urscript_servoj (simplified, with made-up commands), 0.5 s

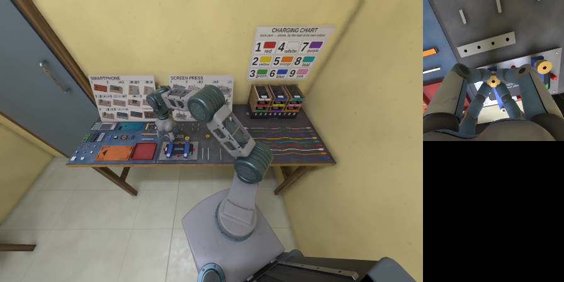R joints 48 -77 44 72 0 64 -155, 593 107 75, 0 0 -100, -100 -7 0, 20, tips 0 -20 157, 19 0 158, 0 19 157, -19 0 157. Torso joints 535. Base. Head -27 52. Camera 7 130 717, 55 -28 -79, -45 -89 0
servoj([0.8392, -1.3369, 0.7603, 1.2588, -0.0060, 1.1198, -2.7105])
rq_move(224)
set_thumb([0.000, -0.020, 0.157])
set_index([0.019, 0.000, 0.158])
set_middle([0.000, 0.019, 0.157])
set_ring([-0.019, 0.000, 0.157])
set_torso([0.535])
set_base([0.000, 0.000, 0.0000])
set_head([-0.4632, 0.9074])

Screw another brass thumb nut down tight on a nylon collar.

servoj([0.8407, -1.3398, 0.7685, 1.2651, -0.0058, 1.1056, -2.7088])
rq_move(247)
set_thumb([0.000, -0.010, 0.152])
set_index([0.003, 0.000, 0.149])
set_middle([0.000, 0.004, 0.149])
set_ring([-0.003, 0.000, 0.149])
set_base([0.000, 0.000, -0.0001])
